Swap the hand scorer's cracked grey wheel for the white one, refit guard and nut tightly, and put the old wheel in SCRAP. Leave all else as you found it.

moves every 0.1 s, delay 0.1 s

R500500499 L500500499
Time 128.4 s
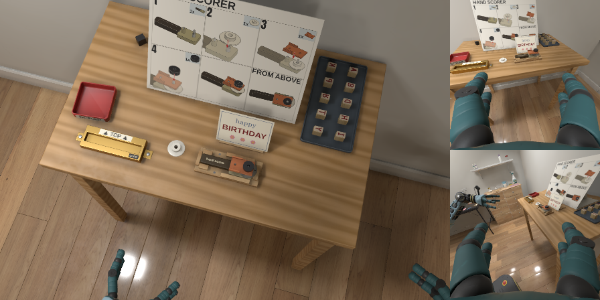C569 R583738264416524548553522582112t519434631i519566631m481566631r481434631e608777186 L454754279546536581587501451112t519566631i519434631m481434631r481566631e433768166

B501503498
B505510492
B510520483
L497501501 B515529474
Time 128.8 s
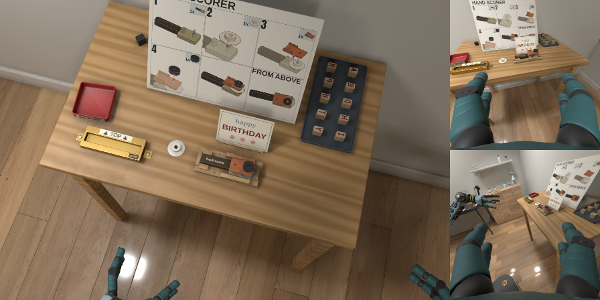C569 R582738264417524550555522581112t519434631i519566631m481566631r481434631e604777185 L454753282547536580586502449112t519566631i519434631m481434631r481566631e429768170

B520538466
B524546459
B528553453
B531558449
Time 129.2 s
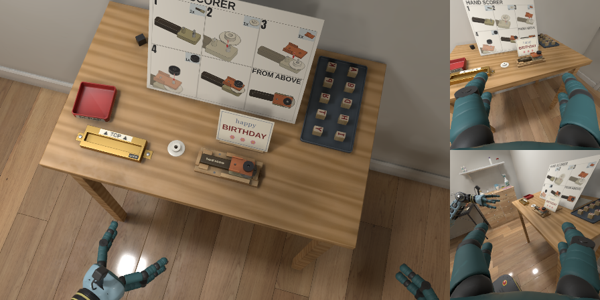C569 R572738265423524559564522574112t519434631i519566631m481566631r481434631e586777185 L447754298556536575579501439112t519566631i519434631m481434631r481566631e410768189

B533561446
B533562445
B533561445
B532559447
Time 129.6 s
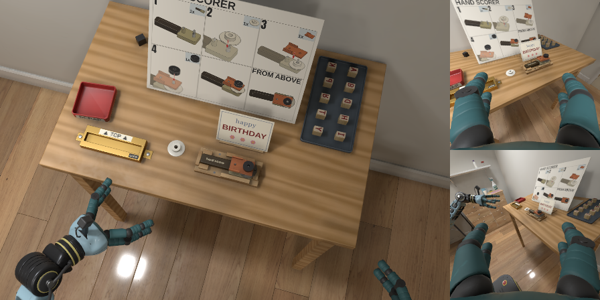C569 R559738269433524571575522563112t519434631i519566631m481566631r481434631e561777187 L440754321567536565569501428112t519566631i519434631m481434631r481566631e388768219

B530556450
B527551455
B523545461
B519537468
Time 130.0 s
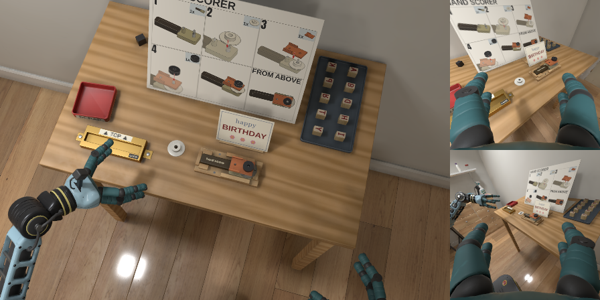C569 R549738275443524579582522553112t519434631i519566631m481566631r481434631e540777193 L438754341575536555559501419112t519566631i519434631m481434631r481566631e373768247

B514527476
B509517484
hold
hold
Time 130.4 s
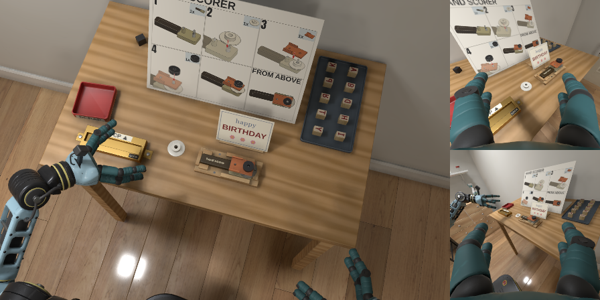C569 R546738277447524581585522548112t519434631i519566631m481566631r481434631e533777195 L439754349578536551555501416112t519566631i519434631m481434631r481566631e368768258

hold
R497502504498501504500t500512500i500488500m500488500r500512500 L507502500500504501500t500495500i500505500m500505500r500495500 B500501499
R492504512494502508500 L515505504500508501500
R484509524488505518500t500511500i500489500m500489500r500511500 L532511507499518502500t500495500i500505500m500505500r500495500
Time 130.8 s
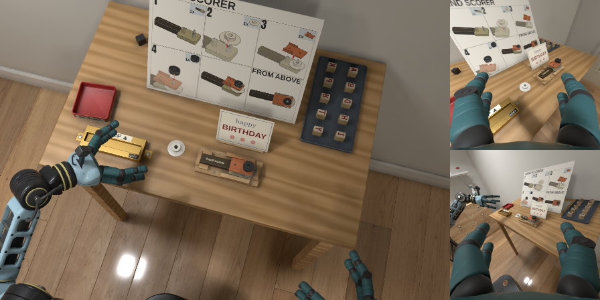C569 R545739277447524581584526547098t519443632i519558632m481558632r481442632e532777195 L441754349579536549552502415108t519562631i519437631m481437631r481563631e368768260

R478514535483508526500t500510499i500490499m500490499r500510499 L549515509499526504500t500495500i500505500m500505500r500495500
R471518544477511536500t500511500i500490500m500490500r500510500 L566520511499535505500t500495500i500505500m500505500r500495500e518493576
R467520551473513541500t500511500i500489500m500489500r500511500 L575523513499541506500t500495500i500505500m500505500r500495500e537493586
R466518551469515543500t500512500i500489500m500489500r500511500e495506522 L578526515498545507500t500496500i500504500m500504500r500496500e557490589
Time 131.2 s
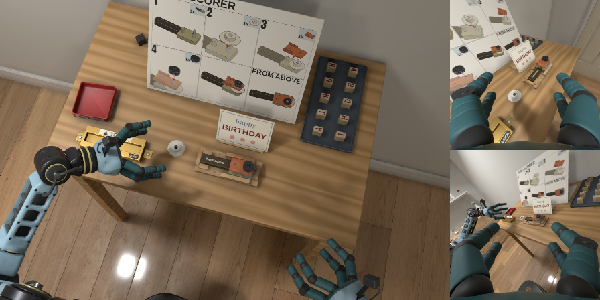C569 R538744290447524581573561530074t519456631i519546631m481546631r481454631e531778197 L459760352589540520522502402097t519556631i519443631m481443631r481557631e372766281

R468514548466516542500t500511500i500489500m500489500r500511500e498506529 L575527513499546507500t500496500i500504500m500504500r500496500e571484584
R473509540463519539500t500512500i500489500m500489500r500511500e504504536 L565527509499538506500t500496500i500504500m500504500r500496500
R478504533460521535500t500511500i500489500m500489500r500511500e511503542 L552526505500527504500t500496500i500504500m500504500r500496500
R481501528458523532500t500505500i500489500m500489500r500511500e514501549 L535525502t500496500i500504500m500504500r500496500
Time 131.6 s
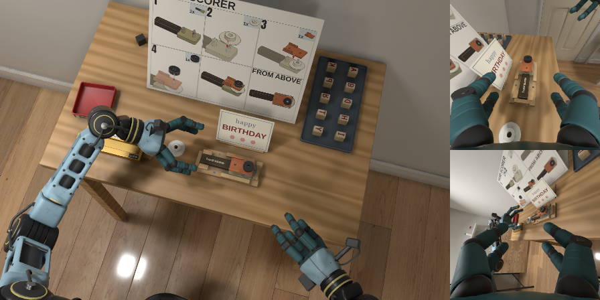C569 R529748305450533580541591489047t519470631i519534632m481534632r481466632e532780208 L480770355587546481478500402087t519551631i519448631m481448631r481552631e393762303

R483499527458526531500t500504500i500495500m500495500r500505500e513498557 L520522500t500496500i500504500m500504500r500496500
R484500528459529530500i500498499m500498499r500502499e507494561 L510516500t500496500i500504500m500504500r500496500
R485500530460531528500t500507499i500492498m500492498r500508498e509490561 Lt500495500i500505500m500505500r500496500
R486501531461533527500t500501500i500498500m500498500r500502500e521483556 L501503499t500495500i500505500m500505500r500496500
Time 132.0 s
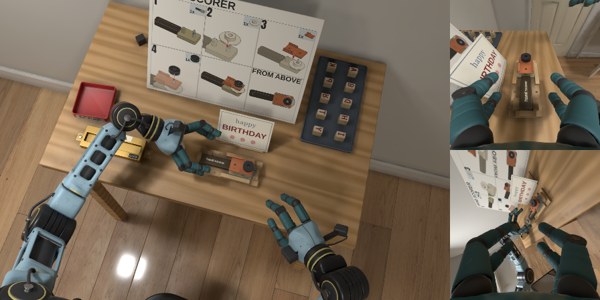C569 R524749314458552574500582442036t519475631i519527631m481527631r481473631e535779225 L486776355585547476473500404078t519546631i519452631m481452631r481548631e398762304

R487502531462535526500t500499500e533476551 Lt500495500i500505500m500505500r500496500
R489503531464538524500e539470547 Lt500495500i500505500m500505500r500495500
R490505531465541523500e537465545 Lt500495500i500505500m500505500
R492506531467543521500e532462544 L500499499t500495500i500505500m500505500r500495500
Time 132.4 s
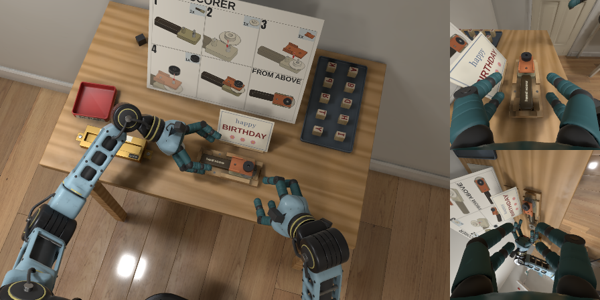C569 R520751324468570563454547424035t519474631i519526631m481526631r481474631e545771241 L486776355585547477474500404066t519540631i519458631m481458631r481543631e398762304

R493508531468545520500e527459543 Lt500495500i500505500m500505500r500495500
R494508530470547518500e522458542 Lt500495500i500505500m500505500r500495500
R495509529472548516500e516456540 Lt500495500i500505500m500505500r500495500
R496510527474550514500e512455537 Lt500495500i500505500m500505500r500495500
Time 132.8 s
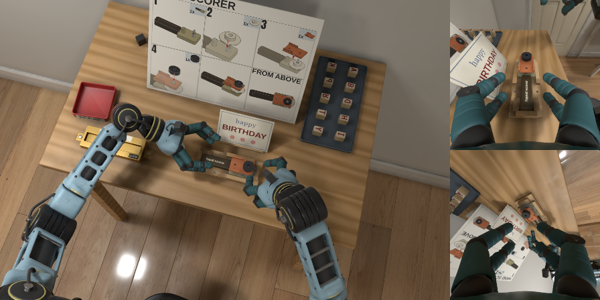C569 R518754334480585549415510448036t519474631i519526631m481526631r481474631e553758255 L486776355585547477474500404055t519534631i519463631m481463631r481538631e398762304

R496510525476551512500e507454535 Lt500495500i500505500m500505500r500495500
R497511522478552510500e504454533 Lt500495500i500505500m500505500r500495500
R498511519479553508500e500453531 Lt500495500i500505500m500505500r500495500
R500511517481555505500e491459529 Lt500495500i500505500m500505500r500495500
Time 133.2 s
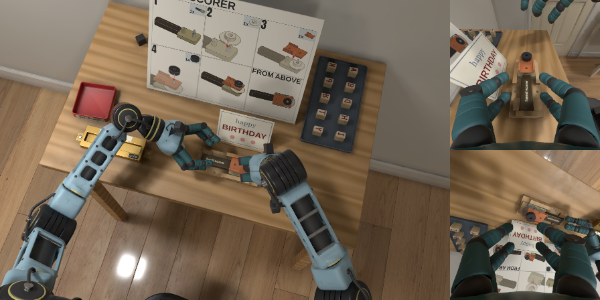C569 R517758341493594533400493501036t519474631i519526631m481526631r481474631e554743265 L486776355585547477474500404043t519528631i519468631m481468631r481533631e398762304

R500511515483555503500 Lt500495500i500505500m500505500r500495500
R500510512486553501500 Lt500494500i500505500m500505500r500495500
R498510510488549499500 Lt500495500i500505500m500505500r500495500
R495516513492536498500 Lt500494500i500506500m500506500r500494500
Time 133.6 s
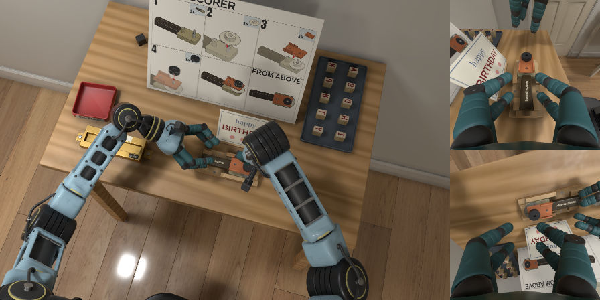C569 R517762346506599516418496557036t519474631i519526631m481526631r481474631e547735274 L486776355585547477474500404031t519521631i519474631m481474631r481527631e398762304

R492523516495522498500 Lt500494500i500506500m500506500r500494500
R492526515 Lt500494500i500506500m500506500r500494500
R494525510 Lt500494500i500506500m500506500r500494500
R497517504 Lt500494500i500506500m500506500r500494500
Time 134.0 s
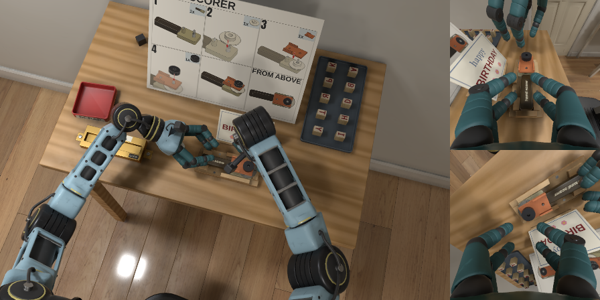C569 R515769351510599509431501572036t519474631i519526631m481526631r481474631e539734277 L486776355585547477473500404017t519514631i519481631m481481631r481520631e398762304

Lt500494500i500506500m500506500r500494500
Lt500494500i500506500m500506500r500494500
Lt500494500i500506500m500506500r500494500
R500500499 Li500506500m500506500r500494500
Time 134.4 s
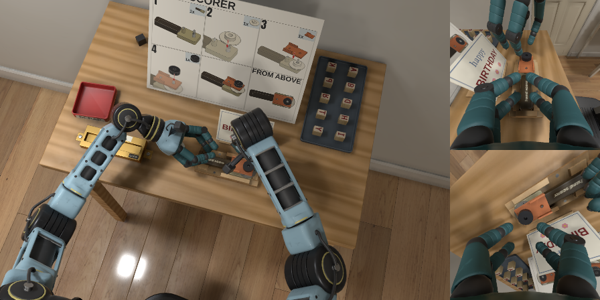C569 R515771351510599509431500572036t519474631i519526631m481526631r481474631e539735277 L486776355585547477473500404003t519507631i519487631m481487631r481514631e398762304

Li500506500m500506500r500494500
Li500506500m500506500r500494500
Li500506500m500505500r500494500
Lt500495498i500507497m500506497r500494497
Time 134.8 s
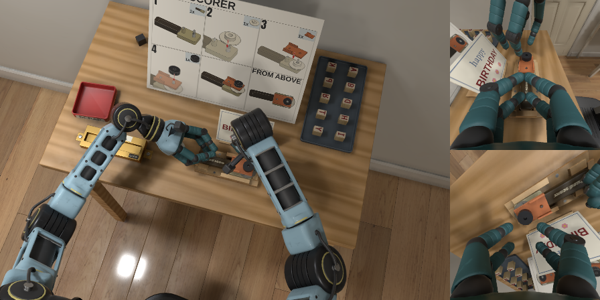C569 R515772351510599510431500572036t519474631i519526631m481526631r481474631e539735277 L486776355585547477473500404000t519506632i519492632m481493632r481507632e398762304

Lt500496498i500506497m500504498r500496498
Li500505497
Lt500496498i500506497m500505498r500495498
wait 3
Lt500497498
R500499498 L500499498i500505497
hold
Lr500496498
R501499498 Lt500497499i500505498m500504498
hold
Lt500498499
Li500505498
R499501498500499500500 L500501498
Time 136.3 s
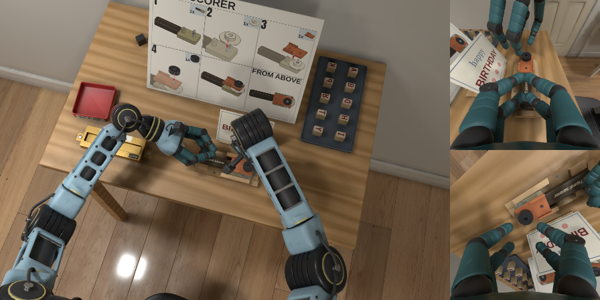C569 R515771351510599510430500572036t519474631i519526631m481526631r481474631e539735277 L486776355585547477473500404000t519505631i519492631m481494631r481507631e398762304

R498505498501496500500 L499505497
R497510498501494500500 L498509497
R498512498 L498510498
R498513498500496500500 L499508498501500501500i500504498
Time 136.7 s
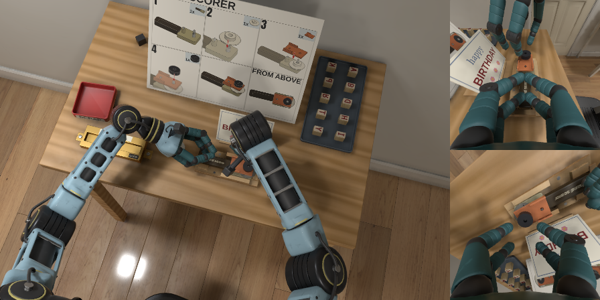C569 R514774351510599511427500569036t519474631i519526631m481526631r481474631e540736276 L485778355585547477473500404000t519505631i519492631m481494631r481507631e397763303

R499512498
R500509498
Lt500498499
Rt500512500i500488500m500487500r500513500 Lm500504498r500497498
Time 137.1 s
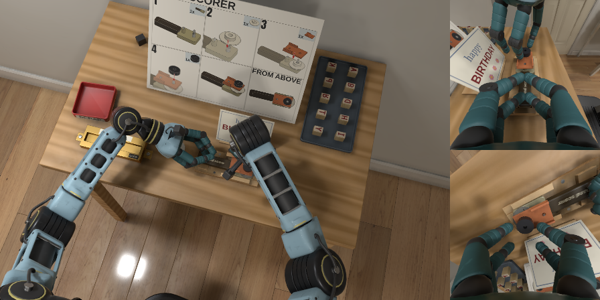C569 R514777350509599511426500567036t519474631i519526631m481526631r481474631e540737276 L485779354585547477473501404000t519505631i519492631m481494631r481507631e397763303

hold
Rt500508500i500488500 Lm500504498
Rt500508496i500486494m500488494r500512494
Rt500520489i500468482m500473483r500527483
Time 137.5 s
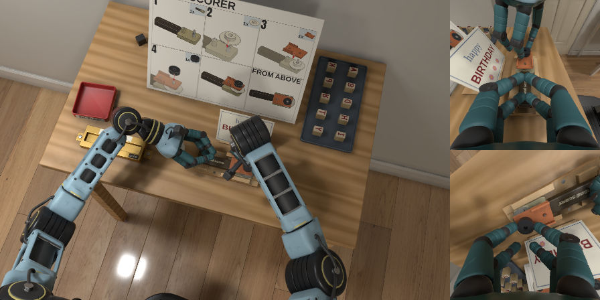C569 R514777350509599511426500567023t519481632i519521632m481513631r481487631e540737276 L485779354585547477473501404000t519505631i519492631m481494631r481507630e397763303

Rt500528483i500458471m500465474r500535474
R499500500500492500500t500529483i500456469
R498500501500478500500t500530483i500456468m500471477r500529477
R496499502500464500500i500455467
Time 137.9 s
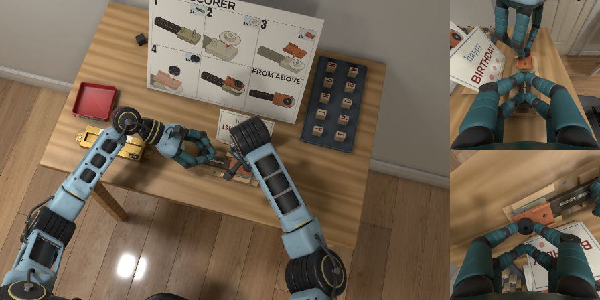C569 R514777351508599511421500561020t518483629i519519631m481505626r481495626e540737276 L485779354585547477473501404000t519505631i519492631m481494630r481507630e397763303

R495499502500456500500
R494499501500453500500
R493499500500452500500
R494499499500459500500
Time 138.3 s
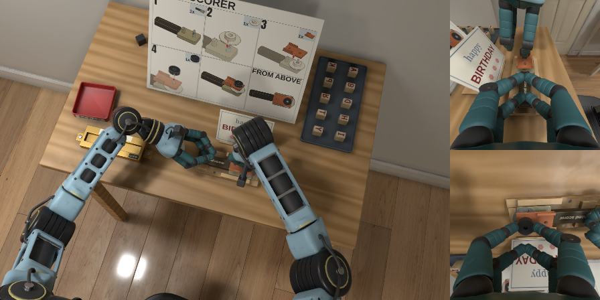C569 R512777352502599514402500518020t519483629i519519631m481505626r481495626e542736275 L485779354585548477473501404000t519505631i519492631m481494630r481507630e397763303

R496499499500473500500 Lt500499499
hold
Li500503498
Lt500498499
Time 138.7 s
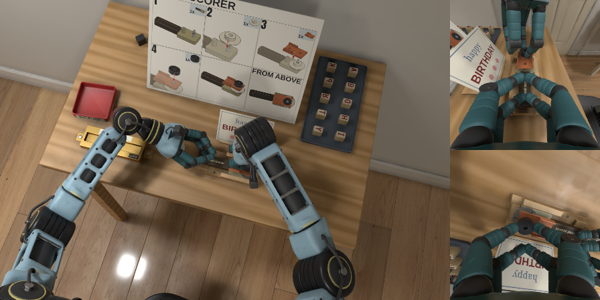C569 R511777352499599514400499494020t519483629i519519631m481505626r481495626e543736275 L485779354585548477473501404000t519506630i519493630m481494630r481507630e397763303

Lm500503499
R500500499500496499500t500527485i500457470m500473479r500527479 L500502499
R497500498500475499500t500522489i500464478m500479486r500521486
R494499497500452499500t500519492i500468482m500484490r500516490 L500503499
R492499495500433500500t500516494i500472486m500487493r500513493
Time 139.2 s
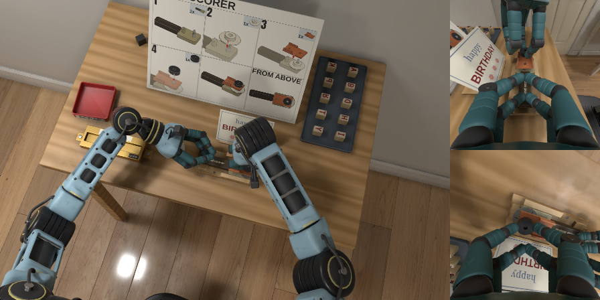C569 R510777352498599514402500482020t519483629i519519631m481505626r481495626e544735275 L485779354585547477473501404000t519506630i519492630m481494630r481507630e397763303

R492499493500424500500t500514495i500474488m500490495r500510495
R493500491500421500500t499513495i500476489m500491495r500509495e499495502 Li500504499
R495500489500419500500t499513496i500478490m500493496r500507496
R497500488500419500500t500512496i500479491m500494497r500506497
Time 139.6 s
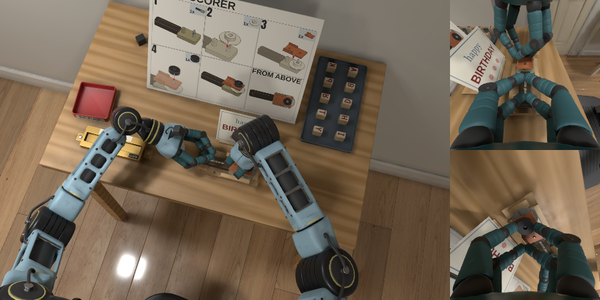C569 R507777350489599508445500416021t519482630i519519631m481506626r481494626e544733276 L485779354585547477473501404000t519506630i519492630m481494630r481507630e397763303

R500500488500419500500t500512496i500480491 Lr500497499
R502500488500420500500t500512496i500481492m500495497r500505497
R505499489500420500500i500482492
R507500490500420500500m500495498r500505498
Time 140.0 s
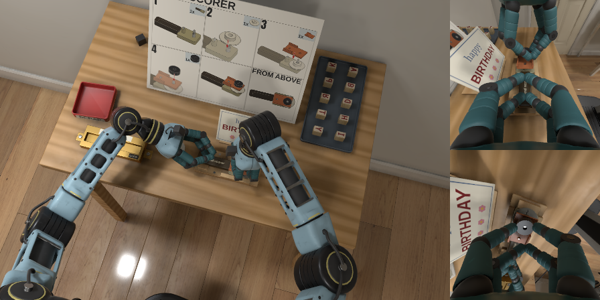C569 R507777346487599496529500404021t518481630i519519630m481506626r481494626e543730277 L485779354585547477473501404000t519506630i519493630m481494630r481507630e397763303

R509500491500419500500t500511497
R510500493500419500500t500511496i500483493
R511499495500419499500m500495498
R512500497500420499500
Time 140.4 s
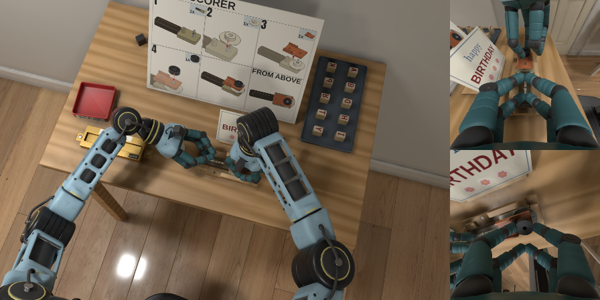C569 R509777343493599489588501452022t518481631i519519630m481506627r481494627e541727279 L485779354585547477473501404000t519506630i519493630m481494630r481507630e397763303

R512499500500420499500
R511499502499420499500e497495501
R510499504499419499500
R509500506499419499500
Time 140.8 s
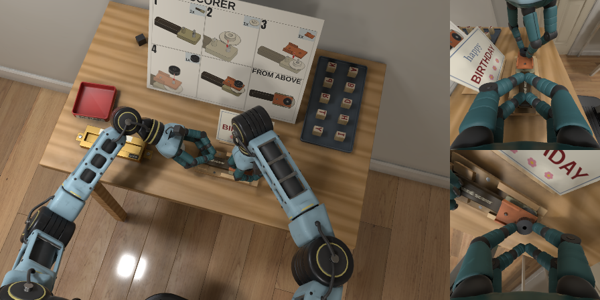C569 R513777343506599489589500547022t519481630i519519630m481506627r481494627e540724280 L485779354585547477473501404000t519506630i519493630m481494630r481507630e397763303

R507500508500419500500
R505500509500420500500
R503499509500424500500t500508497i500487495m500497498r500503498
R502497506500444499500t500503499i500495498m500499499r500501499
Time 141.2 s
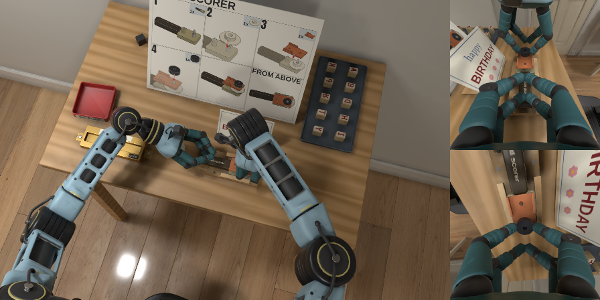C569 R515777346513599498521500598022t519481630i519519630m481506627r481494627e543722279 L485779354585547477473501404000t519506630i519493630m481494630r481507630e397763303

R501495503t500499500i500501500m500501500r500499500
R501495501500487500500t500496500i500502500m500503500r500497500
Rt500496500i500502500m500503500r500497500
hold
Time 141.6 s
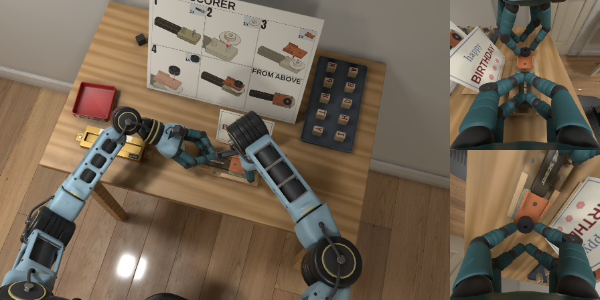C569 R515776348514599503483500599025t519480630i519522631m481508627r481492627e544721279 L485779354585547477473501404000t519506630i519493630m481494630r481507630e397763303

R500499499t500500501m500508502r500492502
Rt500500501m500510503r500490503 Lm500502499
Rm500511504r500489504
R500499498500513500500m500508503r500492503
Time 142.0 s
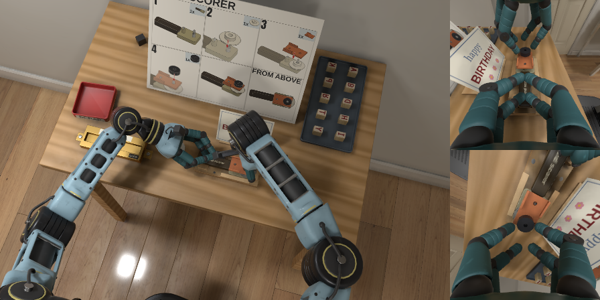C569 R515776348514599503482500598029t519477631i519523631m481516629r481484629e544721279 L485779354585547477473501404000t519506630i519493630m481494630r481507630e397763303

R499500495500536500500t500499500
R498500492500558500500i500501501m500503501r500497501
R497500490500571500500
R495500490500576500500r500498500
